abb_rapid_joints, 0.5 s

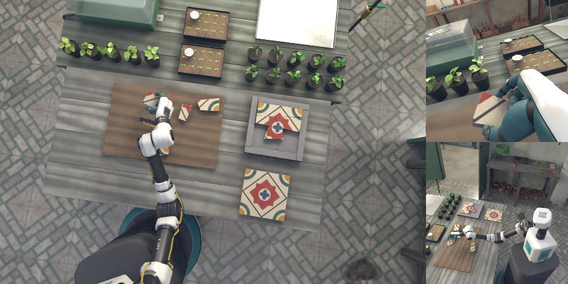R joints 39 17 83 10 -58 67, 703 -347 914, 59 46 -66, 62 -79 1, 31, tips 14 15 124, 15 77 125, 6 45 63, -10 42 56, -22 41 51. Torso joints 278. Base. Camera 338 -497 2042, 10 -3 -99, -32 -95 0
MoveAbsJ [38.9,16.6,82.6,10.2,-58.1,66.6], vmax, fine, tool0;
g_MoveTo 30.8;
Set_thumb [14.5,14.8,124.4];
Set_index [15.1,76.5,125.1];
Set_middle [6.3,44.7,62.9];
Set_ring [-9.9,41.9,56.1];
Set_little [-21.9,41.3,50.8];
Set_torso [278.2];
Set_base [0.0,0.0,0.0];

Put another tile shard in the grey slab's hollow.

MoveAbsJ [25.4,30.0,93.5,-0.8,-63.1,95.1], vmax, fine, tool0;
g_MoveTo 15.5;
Set_thumb [16.2,34.8,121.2];
Set_index [17.2,57.0,121.3];
Set_middle [6.3,44.7,62.8];
Set_ring [-10.0,42.1,56.0];
Set_little [-21.6,41.3,50.7];
Set_base [0.0,0.1,0.0];
